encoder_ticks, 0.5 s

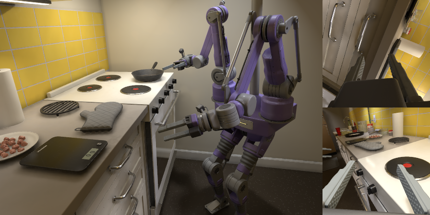R joints 84 5 151 94 101 101, 210 -387 269, 95 30 -7, 28 -94 -21, 80. L joints 13 29 136 73 53 30, 595 141 150, 72 -61 -34, 51 12 85, 45. Torso joints 276. Camera 973 747 538, -49 -79 -36, -85 53 -4
3003,2107,3770,3118,3200,3192,80,2196,2376,3591,2878,2652,2386,45,276

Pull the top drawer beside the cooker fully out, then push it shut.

3003,2107,3771,3118,3200,3192,80,2121,2486,3526,2697,2648,2251,42,276
